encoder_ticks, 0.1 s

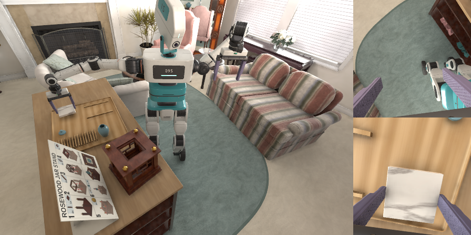R joints 107 117 -111 60 86 -81 -85, 80 -784 865, -1 -1 -100, 49 -87 0, 110. L joints 8 136 24 105 -36 102 -152, 298 323 1267, 0 0 -100, 0 -100 0, 128. Torso joints 392. Base. Camera 1126 -64 1716, -74 10 -67, 9 99 6
3263,3382,783,2727,3025,1130,1079,110,2137,3599,2321,3238,1642,3210,318,128,392,0,0,2048

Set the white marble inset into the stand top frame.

3231,3411,840,2877,3011,1092,1122,100,2137,3599,2321,3235,1643,3211,317,128,391,0,0,2048
